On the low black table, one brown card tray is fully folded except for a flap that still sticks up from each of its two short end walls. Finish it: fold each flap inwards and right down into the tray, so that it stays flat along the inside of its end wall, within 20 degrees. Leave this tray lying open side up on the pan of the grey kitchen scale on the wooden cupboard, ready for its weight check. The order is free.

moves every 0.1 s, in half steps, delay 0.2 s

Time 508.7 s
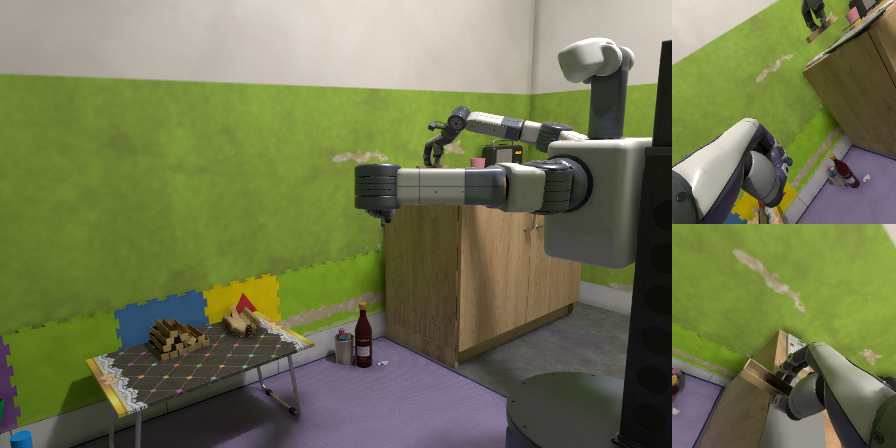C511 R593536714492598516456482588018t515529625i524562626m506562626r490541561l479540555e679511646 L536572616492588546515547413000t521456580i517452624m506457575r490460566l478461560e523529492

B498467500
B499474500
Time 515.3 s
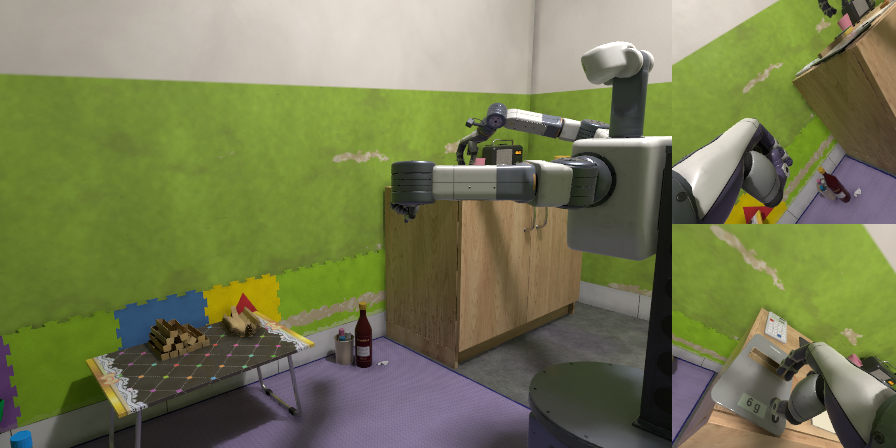C511 R624534712492599515457483589033t515523624i524571626m506571626r490540566l479539559e717510661 L554572629492588546515547413000t521456580i517452624m506457575r490460566l478461560e541529506

done
